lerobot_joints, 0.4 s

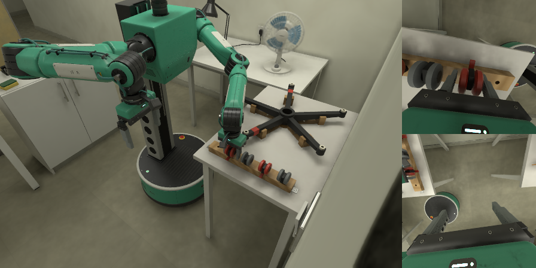R joints 15 109 -6 108 110 -93 15, 423 -558 344, 0 0 -100, 0 -100 0, 110. L joints 72 -22 -85 47 -112 91 154, 573 -240 52, 0 8 -100, -100 9 0, 55. Torso joints 621. Base. Camera 884 -923 820, -43 62 -66, 84 54 -4
{"right_j1.pos": 14.8, "right_j2.pos": 108.7, "right_j3.pos": -6.2, "right_j4.pos": 107.6, "right_j5.pos": 110.0, "right_j6.pos": -93.0, "right_j7.pos": 14.7, "right_grip.pos": 100, "left_j1.pos": 71.9, "left_j2.pos": -21.6, "left_j3.pos": -85.3, "left_j4.pos": 47.2, "left_j5.pos": -112.0, "left_j6.pos": 90.7, "left_j7.pos": 153.7, "left_grip.pos": 50, "t1.pos": 621.3, "forward.pos": 0.0, "left.pos": 0.0, "turn_left.pos": 0.0}

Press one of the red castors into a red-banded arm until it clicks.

{"right_j1.pos": 14.7, "right_j2.pos": 108.7, "right_j3.pos": -6.1, "right_j4.pos": 107.6, "right_j5.pos": 110.0, "right_j6.pos": -93.0, "right_j7.pos": 14.7, "right_grip.pos": 100, "left_j1.pos": 71.9, "left_j2.pos": -21.6, "left_j3.pos": -85.5, "left_j4.pos": 47.5, "left_j5.pos": -112.2, "left_j6.pos": 90.7, "left_j7.pos": 153.9, "left_grip.pos": 27, "t1.pos": 621.3, "forward.pos": 0.0, "left.pos": 0.0, "turn_left.pos": 0.0}
